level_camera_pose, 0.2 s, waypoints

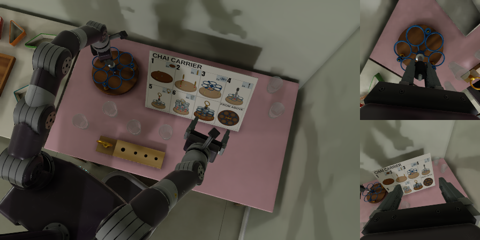R 91 1083 250, 32 64 69, 91 0 -42, 94. L -297 1349 604, 0 100 -1, 23 -1 -97, 27. Base. Camera 1510, 0 97 25, 100 0 0
R523771312532564569591500458094 L426837401500600499523499403027 B500500500

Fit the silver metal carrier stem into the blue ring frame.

L426838401500600499523499403000
